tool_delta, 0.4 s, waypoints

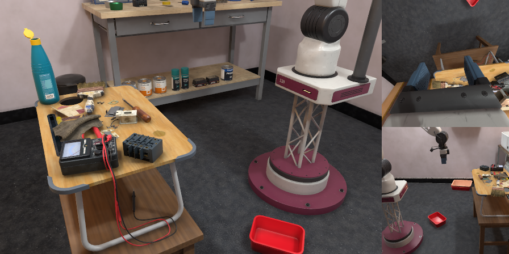R 47 182 1206, 0 100 0, 47 0 -88, 75. Camera 1155, 0 47 88, 100 0 0

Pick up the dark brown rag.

R367547539499500486485
